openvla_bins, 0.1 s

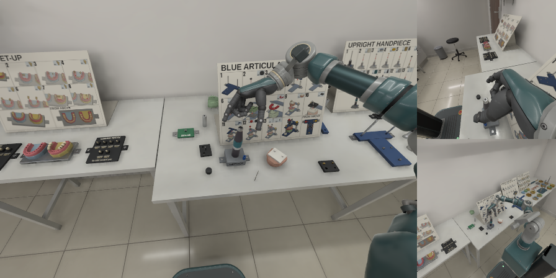R 98 -51 481, -25 96 14, -93 -27 23, 58, tips 15 -1 125, 18 98 126, 5 46 95, -10 40 66, -21 39 60. Base. Head -6 49. Camera 520, 0 -66 -75

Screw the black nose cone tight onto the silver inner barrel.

128 128 128 128 128 128 188 128 128 128 128 128 128 128 128 128 128 128 128 128 128 128 128 128 128 128 128
